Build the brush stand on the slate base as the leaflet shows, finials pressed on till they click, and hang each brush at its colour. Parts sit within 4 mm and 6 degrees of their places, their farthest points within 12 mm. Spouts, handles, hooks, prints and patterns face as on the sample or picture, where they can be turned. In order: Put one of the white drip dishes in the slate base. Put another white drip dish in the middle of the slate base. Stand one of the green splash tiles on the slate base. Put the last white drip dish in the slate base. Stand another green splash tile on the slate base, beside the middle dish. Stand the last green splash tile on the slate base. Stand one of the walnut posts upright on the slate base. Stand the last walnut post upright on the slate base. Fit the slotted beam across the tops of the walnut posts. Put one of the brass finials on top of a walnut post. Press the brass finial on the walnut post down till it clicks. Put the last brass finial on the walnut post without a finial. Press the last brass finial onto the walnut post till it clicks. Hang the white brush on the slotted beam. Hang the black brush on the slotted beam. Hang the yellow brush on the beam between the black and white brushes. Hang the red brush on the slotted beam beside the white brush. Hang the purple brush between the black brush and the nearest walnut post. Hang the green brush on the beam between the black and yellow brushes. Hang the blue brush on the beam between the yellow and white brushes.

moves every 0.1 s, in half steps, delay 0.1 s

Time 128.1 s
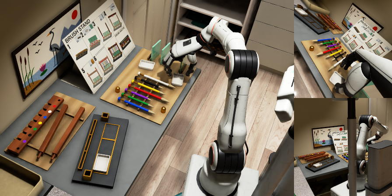C546 R559793575499600500400499507066t521523676i534610678m509610678r486557594l470555584e592696481

hold
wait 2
R499498496
R498498493
hold
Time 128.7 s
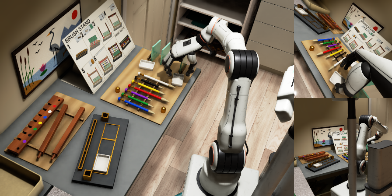C546 R559793575500600500400500507066t521523676i534610678m509610678r486557594l470555584e592696480

hold
hold
R500504498500504500500
R503512497500508498500
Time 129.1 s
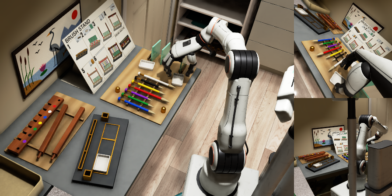C546 R558793575500600500400500508066t521523676i534610678m509610678r486557594l470555584e592696480

R505522497500514498500
R505530497502516499500
R503536497502510499500
R501536496
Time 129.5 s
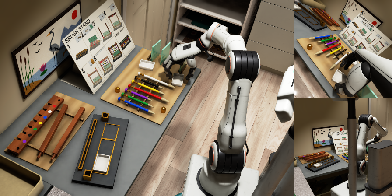C546 R560798575501600500402501517066t521523676i534610678m509610678r486557594l470555584e592695479

R501530496
R500522498
R500510498
hold
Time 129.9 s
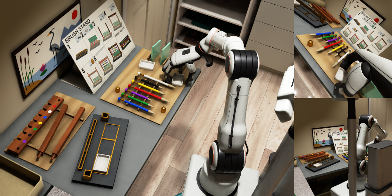C546 R560805574501600500402501518066t521523676i534610678m509610678r486557594l470555584e592696480

hold
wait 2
Rt500505500i500495500m500495500
hold
Rt500505500i500495500m500495500
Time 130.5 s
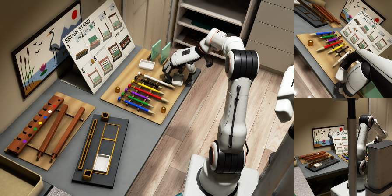C546 R560805574501600501402501518062t521525676i534608678m509608678r486557594l470555584e592696480

Rt500504500i500495500m500495500
Rt500504500i500495500m500495500
Ri500495500m500495500
Rt500499500i500499500m500499500
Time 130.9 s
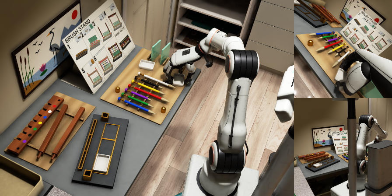C546 R560805574501600501402501518052t521529677i534602678m509602678r486557594l470555584e592696480

Rt501511498i499495499m500495498r500500498l500500499
Rt502524495i499490497m499490496r500500496l501500496
Rt503532492i498486496m499486495r500500496
R499490498r500500496l501501496
R499472498t502531492i498485497m500485496r500500496l501501496
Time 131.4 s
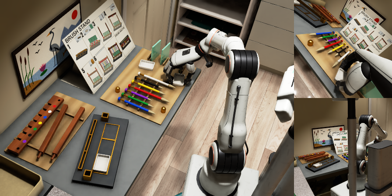C546 R560805574501600501402501518048t522531676i533600677m509600677r486557591l470555581e592696480

R492454490r500500496
R480442472r500501496l500501497
R461450447498500500500r500501496l500501497
R444470425497500497500
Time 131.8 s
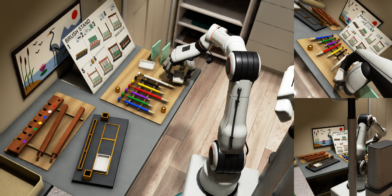C546 R558796572501600501402501518048t522531676i533600678m509600678r486557586l470557577e591694475

R435488412r499501496l500501497
R432492409
R432492407498500500500
R434492410496498499500i499485497m499485495r500502498l500501499
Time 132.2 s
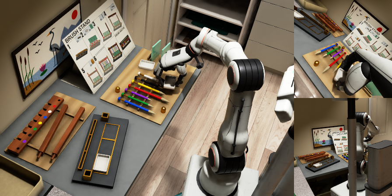C546 R544792554503600500402503518048t521531676i533600678m509600678r486558581l469558573e589689459

R436494410496498499500
R436494410
R434492410498500500500r499502499
R434492410496498499500
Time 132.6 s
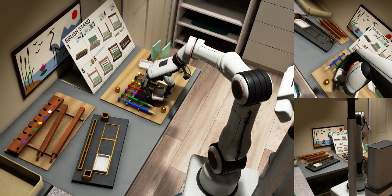C546 R530791535504600498402504517048t521531676i534600678m509600678r486560580l469559572e591688444

R434492410496498499500
R435492412
R435492412498500500500
R434494410
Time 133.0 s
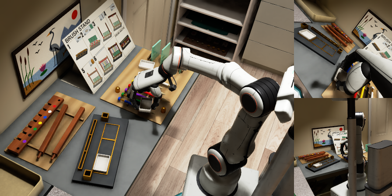C546 R515790515506600497402506517048t521531676i534600678m509600678r485561579l469559572e597688435

R434494410496498501500
R435492412496498501500
R433492411496500499500
R433492411
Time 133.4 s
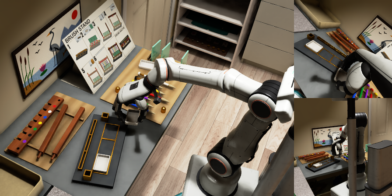C546 R500788495508600496402508516048t521531676i534600678m509600678r485561579l469559572e602689434

R433494411498500501500
R433494411498498501500
R437506421496498501500
R447526438496500501500
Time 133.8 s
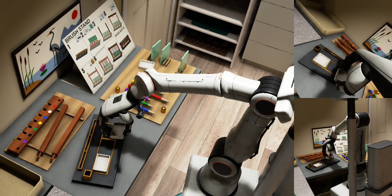C546 R486787476509599495402510515048t521531676i534600678m509600678r485561579l469559572e602689438

R464538462
R483536486
R496524501
R499512506500500502500
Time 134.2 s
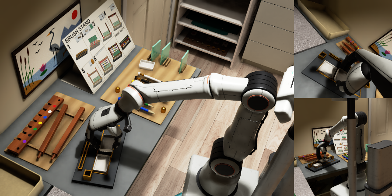C546 R477794466510599494402510515048t521531676i534600678m509600678r485561579l469559572e596688442

hold
hold
R502498500
hold
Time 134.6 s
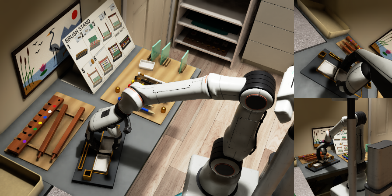C546 R477796467509599493402510515048t521531676i534600678m509600678r485561579l469559572e595688442

hold
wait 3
R503498503
hold
hold
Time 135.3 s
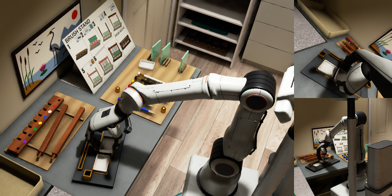C546 R477795467509599493402510515048t521531676i534600678m509600678r485561579l469559572e595688442

hold
R500508502
R497514503
R498518501
R500514502500502502500
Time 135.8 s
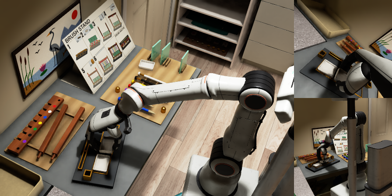C546 R477797467509599493402510515048t521531676i534600678m509600678r485561579l469559572e594688442

R500510502
R499506504500500500500
R497502505
R496500507
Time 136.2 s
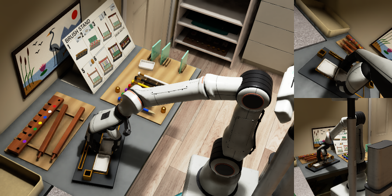C546 R476800468508599493402509516048t521531676i534600678m509600678r485561579l469559572e592688443

R496500507
R499500506501500502500
R501502502507500506500
R504504501509500506500
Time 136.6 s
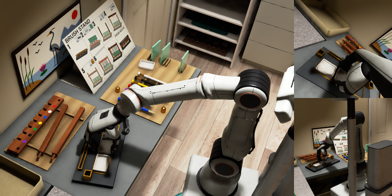C546 R475800469508599493402509515048t522531676i534600678m509600678r485561579l469559572e591688443

R504504499508500508500t500530492
R502504499508500510500
R505502497
R507502498503500505500
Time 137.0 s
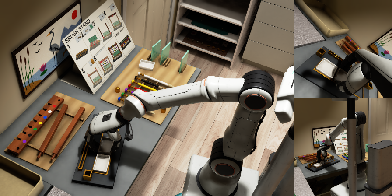C546 R475801468502600499401502516048t522531676i534600678m509600678r485561579l469559572e594688442

hold
hold
hold
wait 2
R502500500t501516497i499492498m500492497
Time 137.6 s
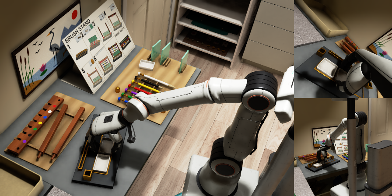C546 R476802468500600501401500516048t521531676i534600678m509600678r485561579l469559572e596688442

Rt500499500i500499500m500499500
R502502500i500501500m500501500
Rt500499500i500502500m500501500
Rt500499500i500502500m500502500
R502496500t500498500i500502500m500503500
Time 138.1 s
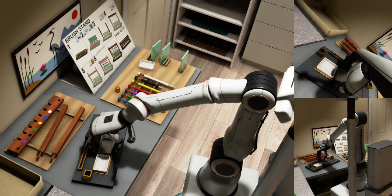C546 R476802468500600501401500516053t521529676i534602678m509602678r485561579l469559572e596688442

R502482500t500494500i500506500m500507500r500498505l501498504
R503466505t500496500l500498504
R509454523500502500500m500503500r500497509l501497508
R516452545500504500500r500499506l500499505
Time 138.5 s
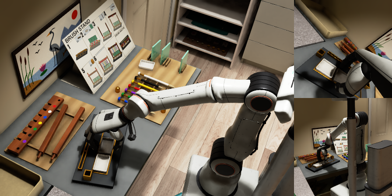C546 R476797469500600501401500516063t521524676i534608678m509609678r486559584l469557576e598688441

R525462572500506500500r500500505l501500504
R533478591498506500500r500500503l501500502
R535484599500506500500r500500503l501500502
R537484602500508498500r500500503l500500502
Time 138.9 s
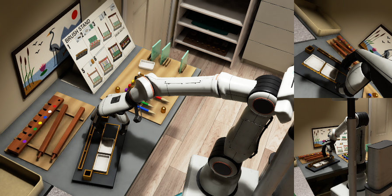C546 R482790485499600500402499520064t521524676i534609678m509609678r486558591l469556582e601689438

R537484600500508498500r500499502l500500502
R537484600502508499500r500499502
R537486600502508499500l501499501
R537486600502508499500
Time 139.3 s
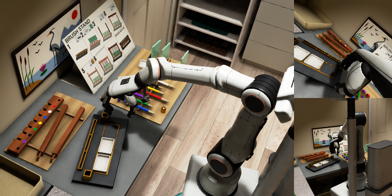C546 R491786507499600500403500526064t521524676i534609678m509609678r486557594l469556584e597688438

R537484600502508499500
R535484599500508498500
R535486599500508498500
R538486598502508499500
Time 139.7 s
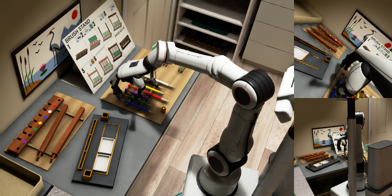C546 R499783529500600499405500531064t521524676i534609678m509609678r486557594l470555584e591688444

R538484596502508499500
R537484600502508499500
R536484597502508499500
R536484597502508500500
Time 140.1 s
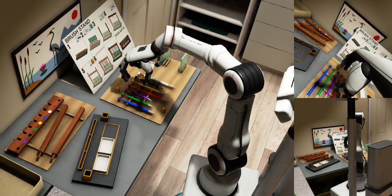C546 R507780550500600499407500537064t521524676i534609678m509609678r486557594l470555584e586689453

R536484597502508500500
R536484597502508499500
R536484595502508499500
R536484597502508500500
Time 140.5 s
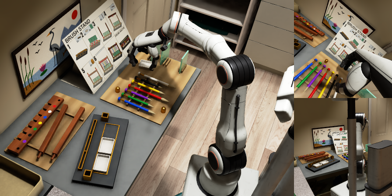C546 R515776572500600500409500542064t521524676i534609678m509609678r486557594l470555584e583692466

R536484597502508500500
R536484597502508500500
R536484595502508500500
R536484597502508500500
